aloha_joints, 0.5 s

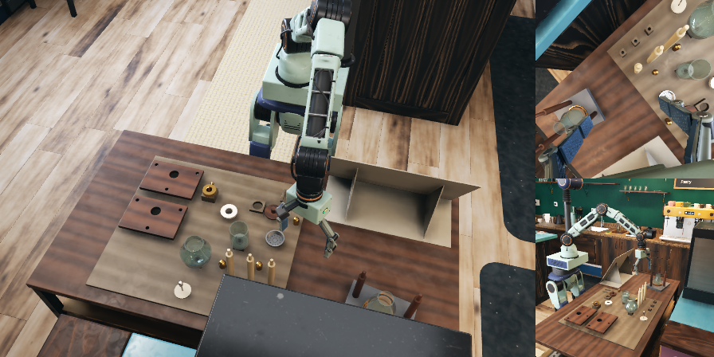R joints -24 44 -17 81 17 50 27, 623 148 1010, 11 5 -99, -41 -91 -9, 131. Torso joints 446. Base. Camera 1266 191 2060, -61 -14 -78, -24 97 1
[-0.422, 0.774, -0.289, 1.422, 0.291, 0.869, 0.470, 0.95, 0.446, 0.000, 0.000, 0.000]

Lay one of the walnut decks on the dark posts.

[-0.211, 0.738, -0.313, 1.514, 0.387, 0.907, 0.436, 1.00, 0.445, 0.000, 0.000, 0.000]
